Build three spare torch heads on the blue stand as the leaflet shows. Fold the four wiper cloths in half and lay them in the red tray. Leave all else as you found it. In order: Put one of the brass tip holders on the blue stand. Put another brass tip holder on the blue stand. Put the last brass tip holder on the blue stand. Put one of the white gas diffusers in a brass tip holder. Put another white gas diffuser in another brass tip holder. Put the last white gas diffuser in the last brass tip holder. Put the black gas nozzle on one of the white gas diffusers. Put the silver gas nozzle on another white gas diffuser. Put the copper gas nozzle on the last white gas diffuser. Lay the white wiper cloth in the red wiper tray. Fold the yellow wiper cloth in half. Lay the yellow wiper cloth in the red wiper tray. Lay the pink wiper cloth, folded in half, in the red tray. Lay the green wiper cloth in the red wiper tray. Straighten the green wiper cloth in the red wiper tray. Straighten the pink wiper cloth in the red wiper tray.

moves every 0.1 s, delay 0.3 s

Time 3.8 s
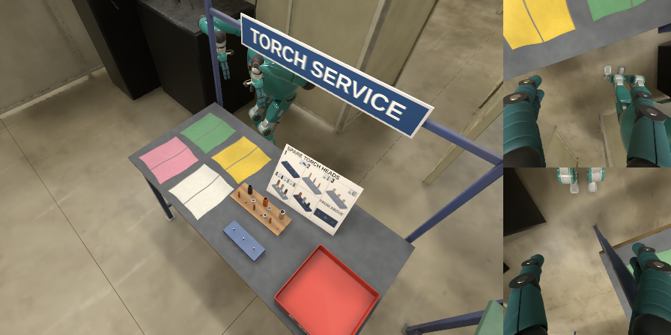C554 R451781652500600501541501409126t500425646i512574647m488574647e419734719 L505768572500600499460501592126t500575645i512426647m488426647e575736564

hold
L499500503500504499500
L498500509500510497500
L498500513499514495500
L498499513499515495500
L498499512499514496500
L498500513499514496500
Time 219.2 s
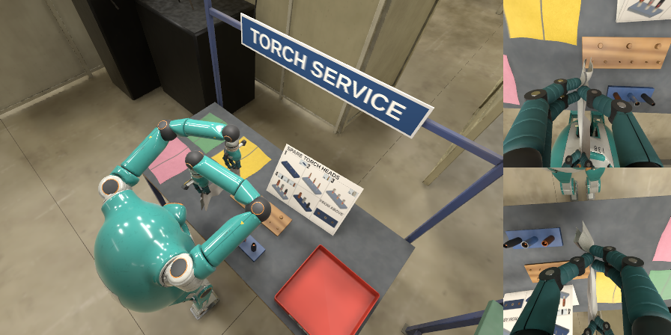C554 R445765407499600501429499571000t500500643i512512646m488513644e504720361 L478763440499600500571501430000t500495642i512484645m488483646e408721458

R499500501
hold
hold
hold
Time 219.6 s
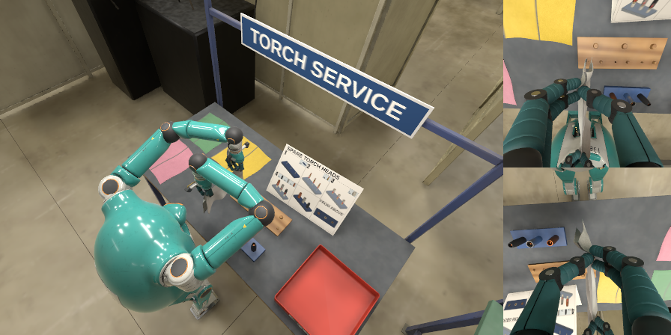C554 R446765406499600501429499571000t500500643i512512646m488513644e505720360 L479762439500600501571500430000t500495642i512484645m488483646e409720457

hold
hold
hold
hold
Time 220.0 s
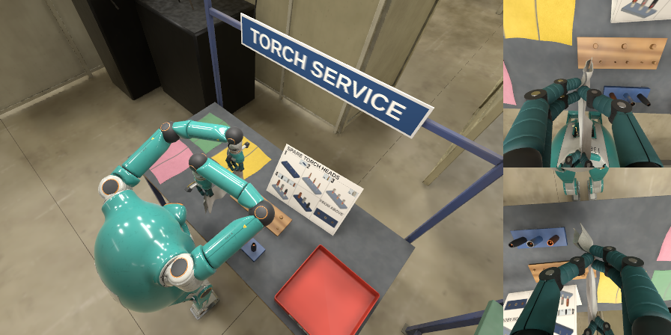C554 R446765406499600501429499571000t500500643i512512646m488513644e505720360 L479762439500600501571500430000t500495642i512484645m488483646e409720457

hold
hold
hold
hold
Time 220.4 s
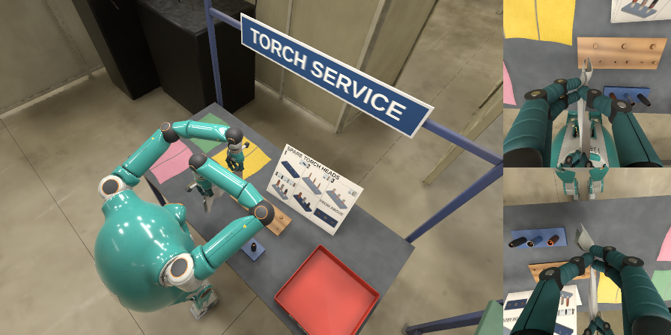C554 R446765406499600501429499571000t500500643i512512646m488513644e505720360 L479763439500600501571500430000t500495642i512484645m488483646e409720457

B500499500
B500497500
B500494500
B500491500
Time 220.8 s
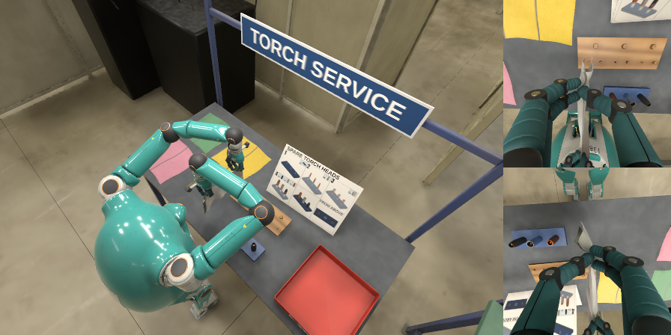C554 R446765406499600501429499571000t500500643i512512646m488513644e505720360 L479763439500600501571500430000t500495642i512484645m488483646e409720457

B500489500
B500487500
B500484500
B500482500
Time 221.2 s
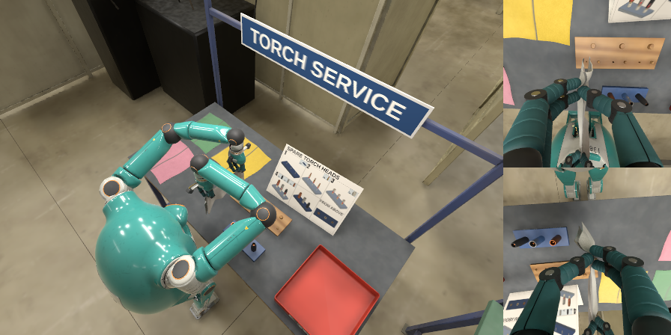C554 R449765403499600501429499571000t500500643i512512646m488513644e508720357 L481763436500600501571500430000t500495642i512484645m488483646e411720455

B501480500
B501477500
B500475500
B500474500
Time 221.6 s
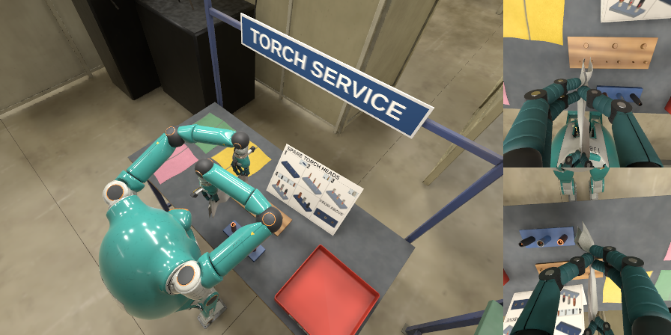C554 R454764398499600501429499571000t500500643i512512646m488513644e513720352 L487762431500600501571500430000t500495642i512484645m488483646e417720449

B500472501
L500500501 B500470501
B501469500
B501467500
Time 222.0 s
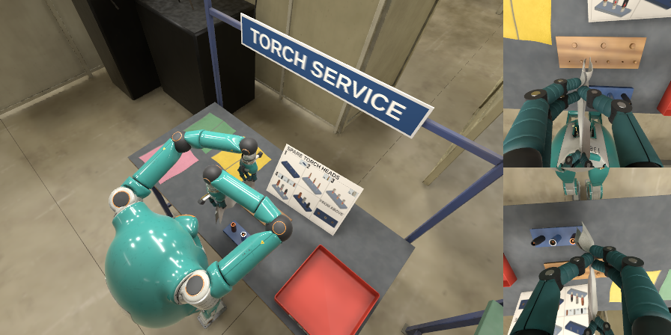C554 R462765391499600501429499571000t500500643i512512646m488513644e519720346 L494762424500600501571500430000t500495642i512484645m488483646e423720444

B500465500
B500464500
B500464500
B501463500
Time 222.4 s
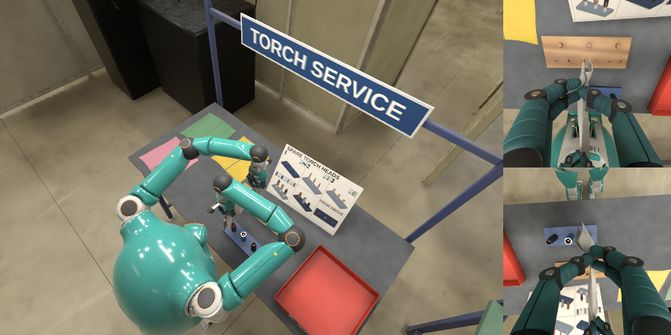C554 R473765380499600501429499571000t500500643i512512646m488513644e532720334 L506762413500600500571500430000t500495642i512484645m488483646e436720431

B501462500
B501461500
B500461501
B500461501
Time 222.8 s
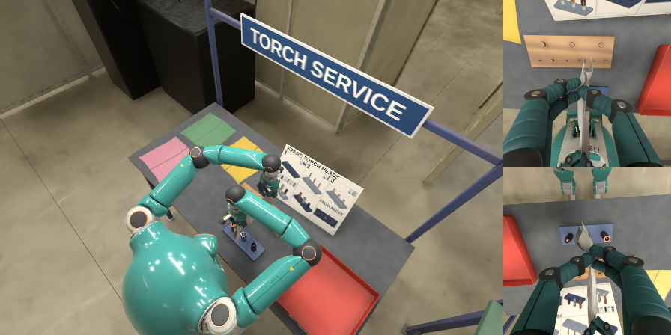C554 R485765368499600501429499571000t500500643i512512646m488513644e544720323 L518762402500600501571500430000t500495642i512484645m488483646e448720420

B500460500
B501461500
B501461500
B500461500
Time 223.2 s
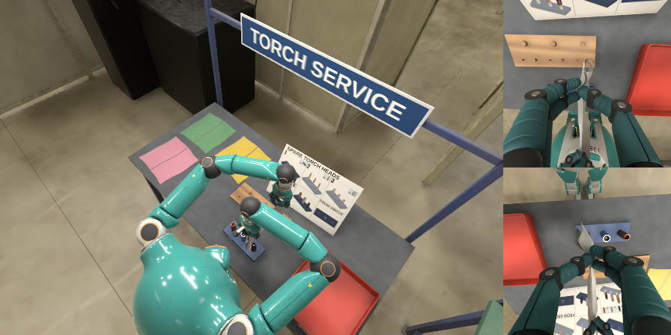C554 R496764358499600501429499570000t500500643i512512646m488513644e553720314 L529762391500600501571500430000t500495642i512484645m488483646e457720411

B500462500
B501463500
B501464500
B500465501
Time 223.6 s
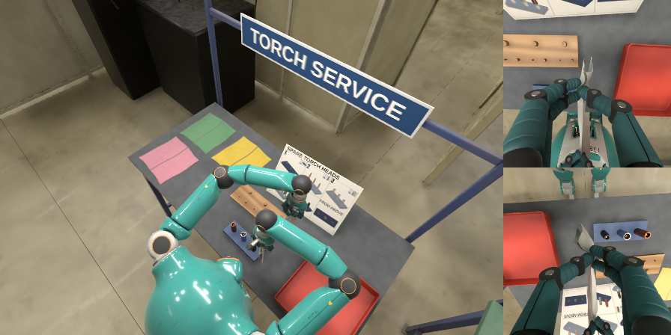C554 R509765346499600501429499570000t500500643i512512646m488513644e566720302 L541762379500600501571500430000t500495642i512484645m488483646e469720399

B500466501
B500467500
B500468500
B501470500
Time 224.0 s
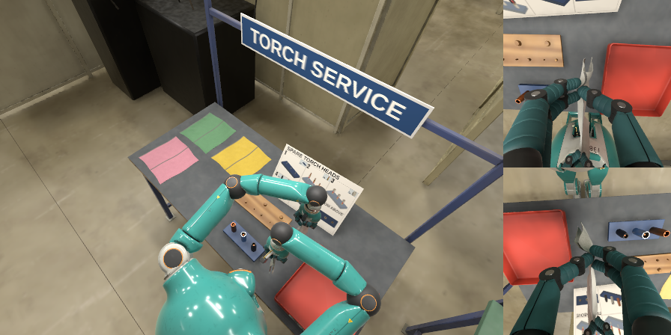C554 R520765335499600501429499570000t500500643i512512646m488513644e578720291 L553763368500600501571500430000t500495642i512484645m488483646e481720387

B501472500
B500474500
B500476500
B500478500
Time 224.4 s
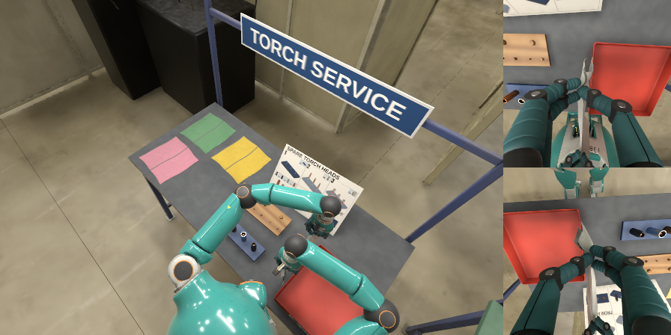C554 R531765324499600501429499570000t500500643i512512646m488513644e590720279 L564762357500600501571501430000t500495642i512484645m488483646e493720376

B500480500
B500482500
B501484500
B501487500
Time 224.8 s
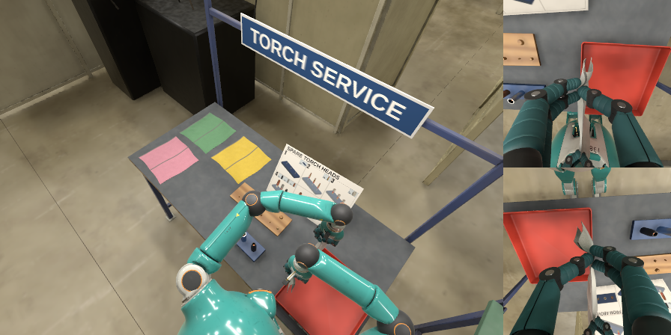C554 R537764318499600501429499570000t500500643i512512646m488513644e596720273 L570762351500600501571501430000t500495642i512484645m488483646e499720370

B500490500
B500492500
B500494500
hold
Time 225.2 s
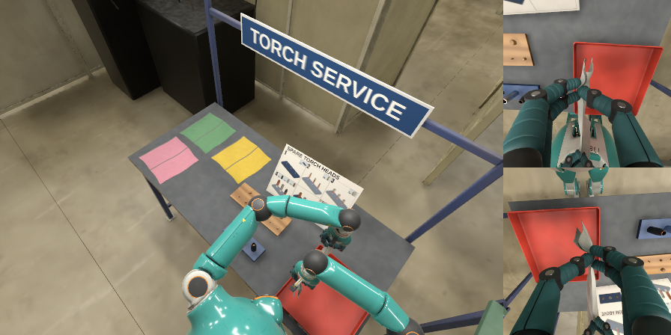C554 R543765313499600501429499570000t500500643i512512646m488513644e602720268 L575762346500600501571501430000t500495642i512484645m488483646e505720365

hold
hold
hold
hold
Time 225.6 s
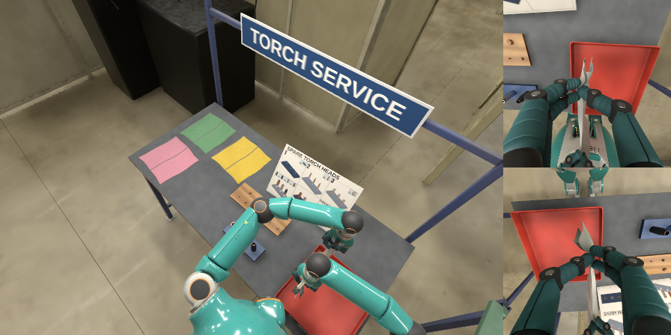C554 R544765312499600501429499570000t500500643i512512646m488513644e603720267 L576762345500600501571501430000t500495642i512484645m488483646e506720364

hold
R500500500 L500500500
hold
hold
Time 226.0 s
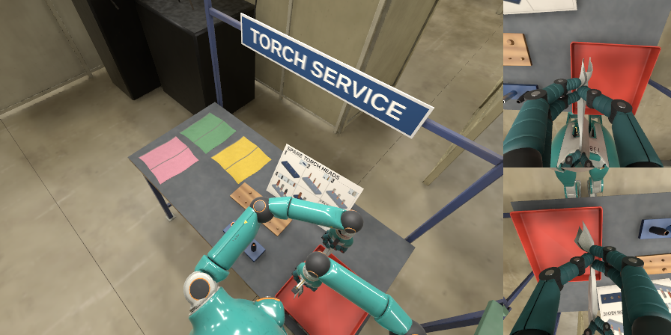C554 R544765312499600501429499570000t500500643i512512646m488513644e603720267 L576762345500600501571500430000t500495642i512484645m488483646e506720364

hold
hold
hold
hold
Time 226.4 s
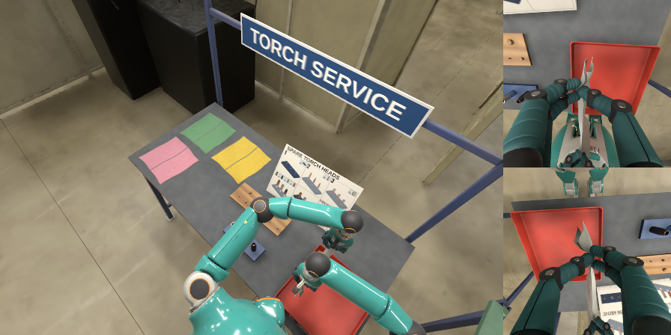C554 R544764312499600501429499570000t500500643i512512646m488513644e603720267 L576762345500600501571500430000t500495641i512484645m488483646e506720364

hold
hold
hold
hold
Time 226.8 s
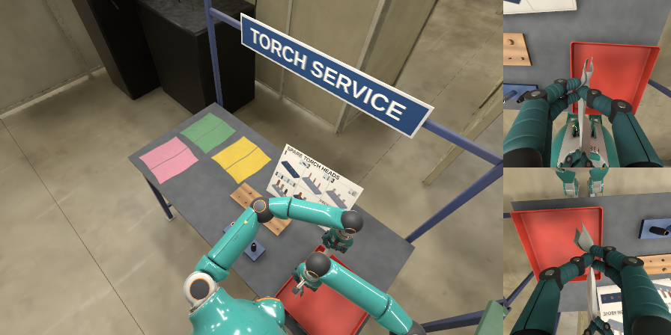C554 R544764312499600501429499570000t500500643i512512646m488513644e603720267 L576762345500600501571500430000t500495642i512484645m488483646e506720364

hold
hold
hold
hold
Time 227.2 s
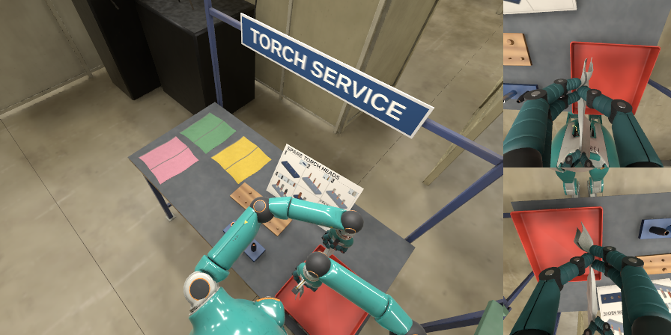C554 R544764312499600501429499570000t500501643i512512646m488513644e603720267 L576762345500600501571500430000t500495641i512484645m488483646e506720363

R497510502 L497510502
R495519504 L495519504
R494522505 L494523505
R494522504 L495522505
R495523503 L495523504
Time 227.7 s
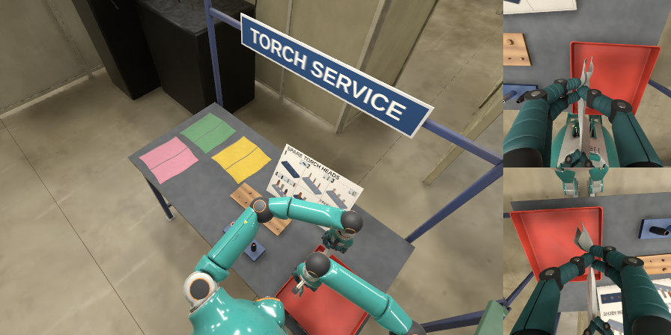C554 R543767312499600501429499570000t500501643i512512646m488513644e603722268 L575765346500600501571501430000t500495641i512484645m488483646e505722365

R495522503 L496523502
R496523503 L496522502
R496523503 L496522503
R496523503 L497522503
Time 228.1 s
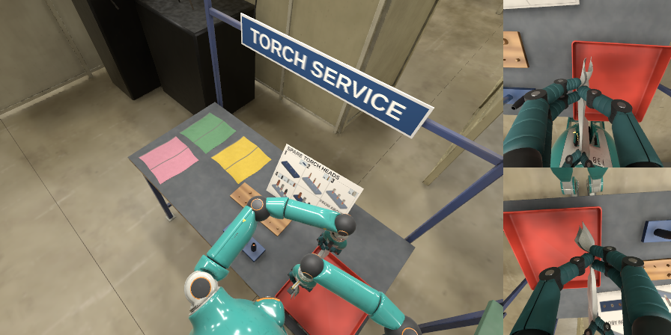C554 R541777314499600501429499570000t500501643i512512646m488513644e602727271 L573775347500600501571501430000t500495641i512484645m488483646e502727368

R497523502 L497523502
R498523502 L498522502
R498521502 L498521501
R499513501 L499513501
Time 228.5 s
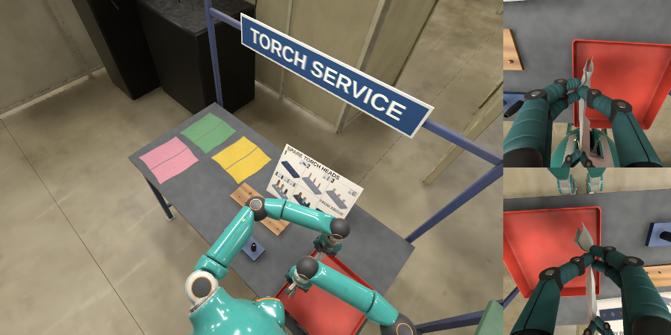C554 R539787315499600501429499570000t500501643i512512646m488513644e602733273 L572785348500600501571501430000t500495641i512484645m488483646e501732371

R499504500
hold
hold
hold
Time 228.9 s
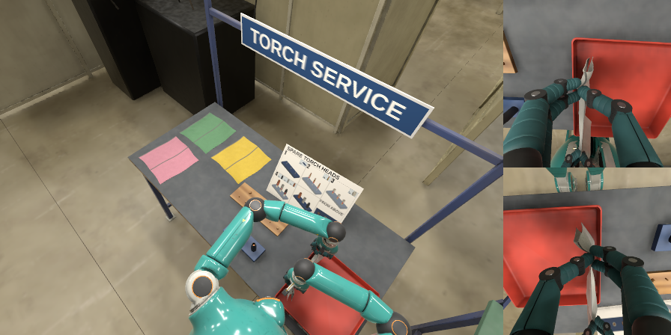C554 R539794316499600501429499570000t500501643i512512646m488513644e602737273 L571792349500600501571501430000t500495641i512484645m488483646e500735371

hold
hold
hold
hold
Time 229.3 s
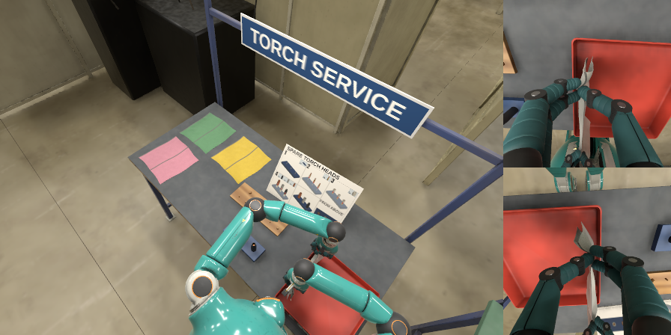C554 R539794316499600501429499570000t500501643i512512646m488513644e602737273 L571792349500600501571501430000t500495641i512484645m488483646e500735371

hold
hold
hold
R501500499 L501501499
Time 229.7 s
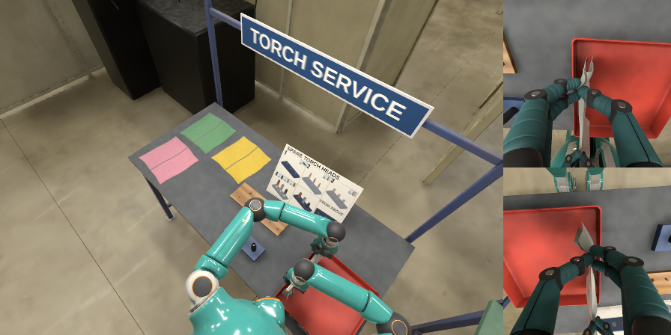C554 R539794316499600501429499570000t500501643i512512646m488513644e602737273 L571792349500600501571501430000t500495641i512484645m488483646e500735371

R505503495 L505503495
R509507491 L510507491
R513509488 L513509488
R514510486 L514510486
R514512485 L514512485
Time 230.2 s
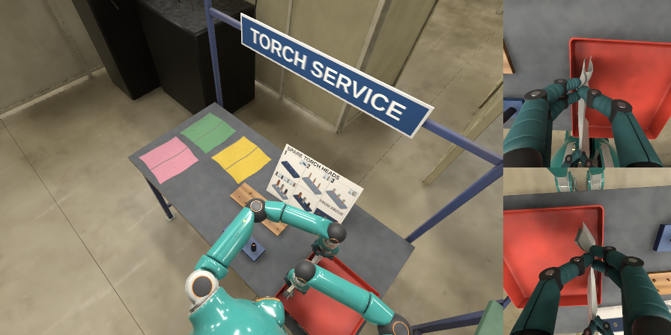C554 R540795314499600501429499570000t500501643i512512646m488513644e602737272 L573793348500600501571500430000t500495641i512484645m488483646e501736371

R514515485e512505482 L514514485
R514516486 L514516486
R514516487 L514516487
R514518487 L513517488
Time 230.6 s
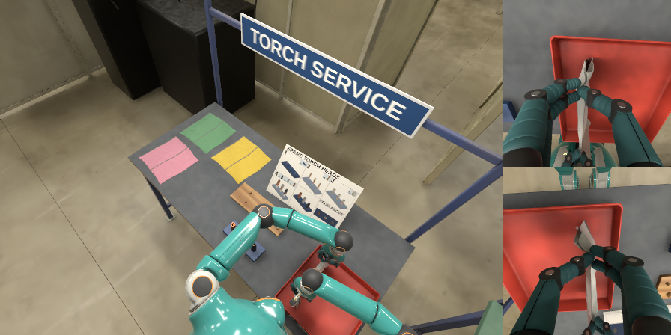C554 R547801307499600501429499570000t500501643i512512646m488513644e609740263 L579798341500600501571501430000t500495641i512484645m488483646e509739365

R512519487 L512519488
R511519489 L511520488
R512520489500500499500 L511520489
R511520489 L511520489
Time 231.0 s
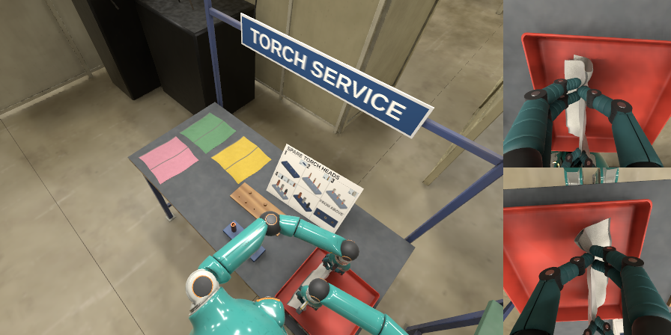C554 R553808301499600501429499570000t500501643i512512646m488513644e613745255 L585806335500600501571501430000t500495641i512484645m488483646e515744359

R510519490 L510519489
R510517490 L510517490
R509515491 L509515492
R508510493 L507510493
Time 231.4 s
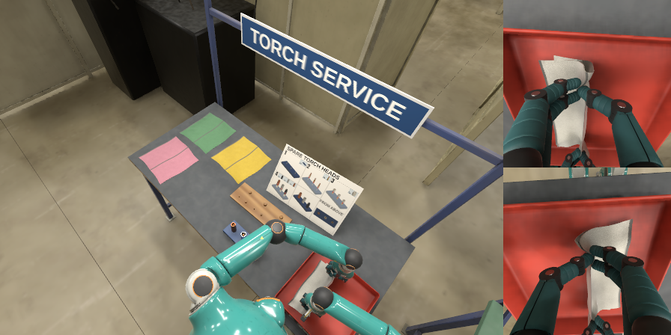C554 R557816297499600501429499570000t500501643i512512646m488513644e615748250 L590814331500600501571501430000t500495641i512484645m488483646e519748354

R506507494 L506506494
R504503496 L504503496
hold
hold
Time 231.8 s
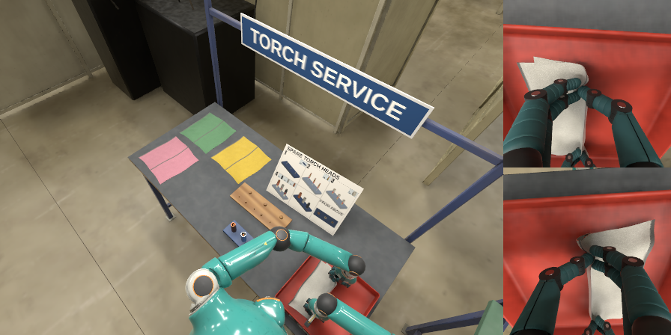C554 R561822294499600501429499570000t500501643i512512646m488513644e617752245 L593820327500600501571501430000t500495641i512484645m488483646e523751349

hold
hold
hold
hold
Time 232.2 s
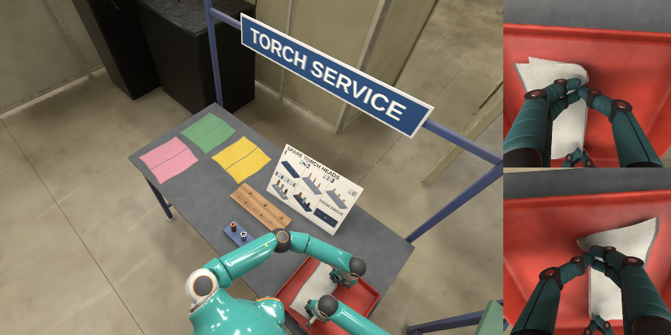C554 R561822293499600501429499570000t500501643i512512646m488513644e617752243 L594820326500600501571501430000t500495641i512484645m488483646e523752347

R501501499t500516490i500482492m500490496 L501500499t500486491i500513495m500516494
Rt500502497i500492496m500496499 L502500498t500500498i500507498m500509497
R502500498t500485502i500504500m500504502 L503500498t500519503i500499501m500499500
R503500497t500478503i500509501m500508503 L503500498t500525504i500495502m500496501
R503500497t500477503i500511501m500509503 L502499497t500526504m500493501
R502499498t500487502i500508501m500505502 L502499497t500513502m500495501
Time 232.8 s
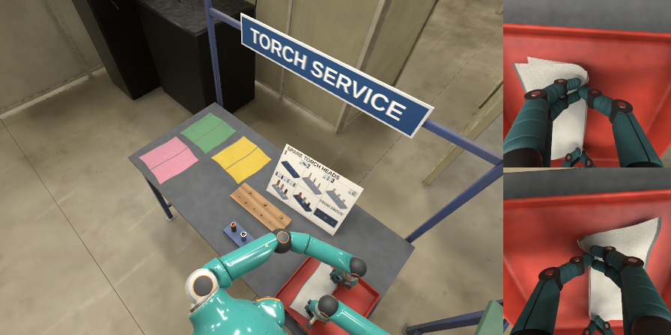C554 R562822293499600501429499570000t500499642i512511646m488513644e617752243 L594820326500600501571501430000t500497642i512484645m488484646e524752347

R502497498t500496500i500503500m500502500 L502498498
R502495498t500497500i500504500m500504500 L502496498t500503500i500496500m500496500
R502491499t500489500i500512500m500512500 L502491499t500511500i500488500m500488500
R501486499t500484500i500516500m500516500 L501486499t500516500i500483500m500483500
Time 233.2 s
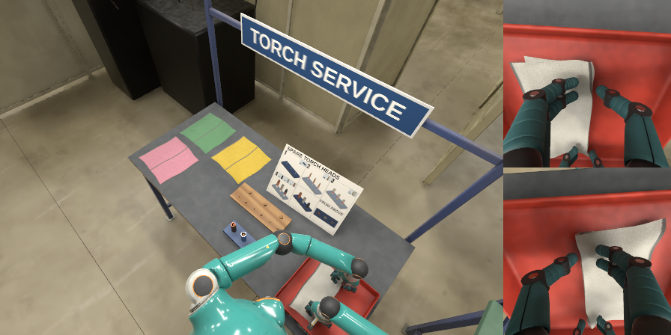C554 R563822291499600501429499570027t500477646i512521647m488521647e618751241 L595820325500600501571501430026t500522646i512479647m488479646e525752345

R499480500 L499480501
R498474502 L498475502i500492500m500492500
R496469504 L497469504
R495465505 L495464505
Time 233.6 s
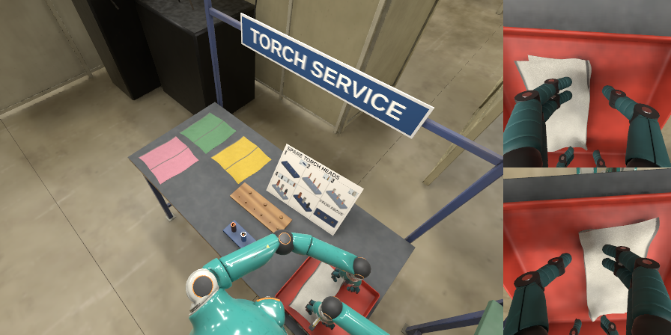C554 R563817291499600501429499570050t500465646i512533647m488533647e618749240 L596815324500600501571501430050t500534646i512467647m488467647e525750345

R492462507i500501500m500501500e496474510 L493462508
R491464509 L492464509
R494478506 L494478506
R498493502 L498494502
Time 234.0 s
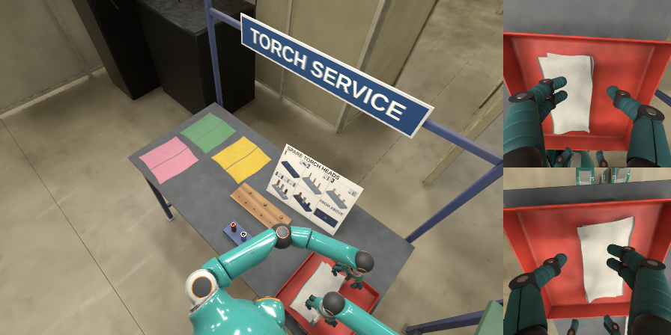C554 R561800293500600501429499570059t500461645i512537647m488537647e617738243 L594798327500600501571500430059t500539646i512462647m488462647e523740349

L500500500
hold
hold
B500501500
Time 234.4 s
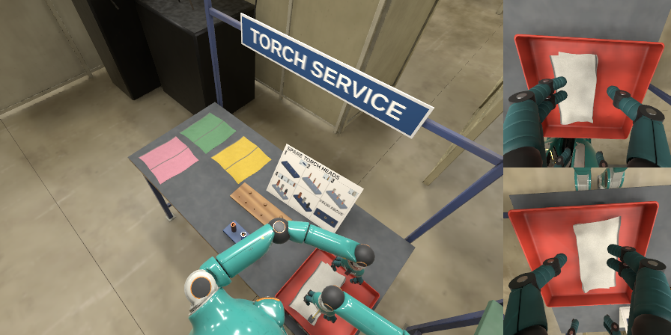C554 R560795295500600501429499570060t500461645i512538647m488538647e616734245 L592793328500600501571500430059t500539646i512462647m488462647e521737351

B500503500
B500505500
B500507500
B500509500
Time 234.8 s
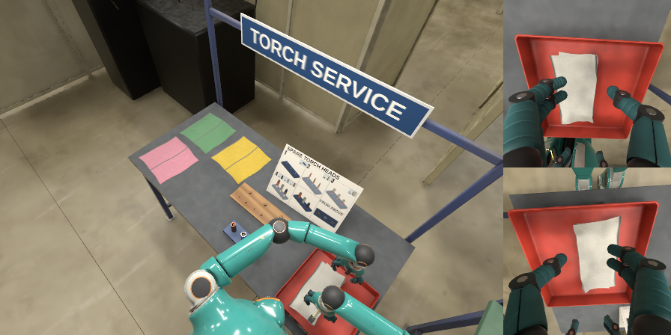C554 R559795295500600501429499570060t500461645i512538647m488538647e616734245 L592793328500600501571501430059t500539646i512462647m488462647e521737351

B500510500
B500512500
B500514500
B500516500
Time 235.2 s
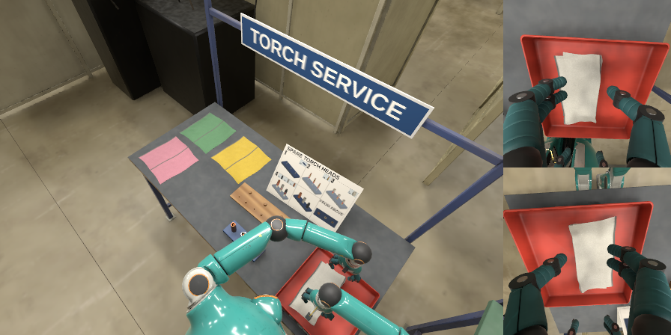C554 R557795298500600501429499570060t500461645i512538647m488538647e613734248 L589793331500600501571501430059t500539646i512462647m488462647e518737354

B500518500
B500519500
B500521500
B500522500
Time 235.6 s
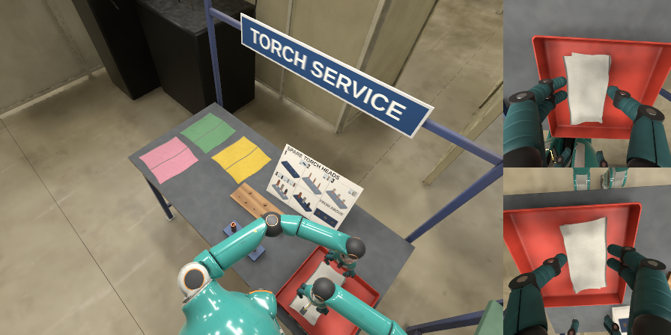C554 R552795303500600501429499570060t500461645i512538647m488538647e608734253 L584793336500600501571501430059t500539646i512462647m488462647e513737358

B500524500
B500526500
B500527500
B500528500
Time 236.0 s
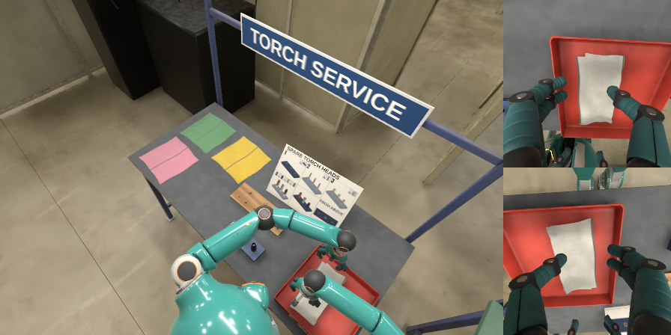C554 R546795308500600501429499570060t500461645i512538647m488538647e603734257 L578793342500600501571501430059t500539646i512462647m488462647e508737363

B500530500
B500531500
B500532500
B500534500
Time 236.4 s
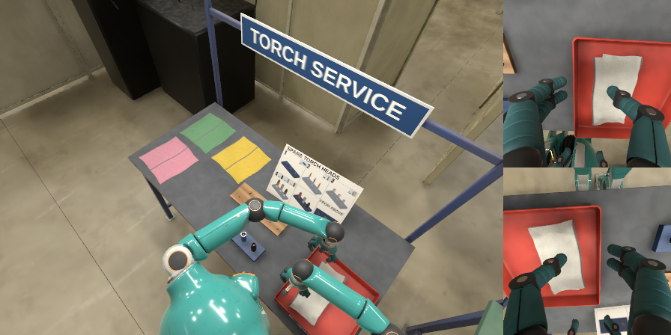C554 R536795318500600501429499570060t500461645i512538647m488538647e592734268 L568793352500600501571501430059t500539646i512462647m488462647e497737374

B500535500
B500535500
B500536500
B500537500
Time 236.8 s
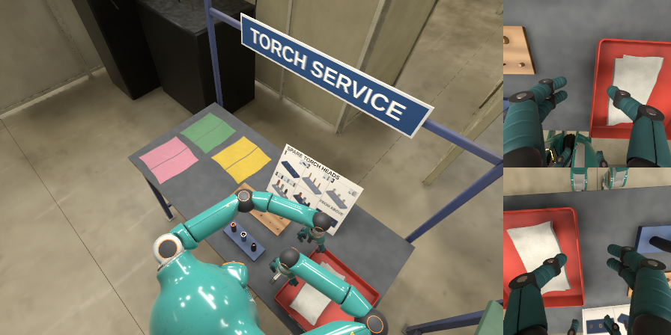C554 R527795327500600501429499570060t500461645i512538647m488538647e585734276 L559793361500600501571501430059t500539646i512462647m488462647e490737382

B500538500
B500538500
B500539500
B500539500
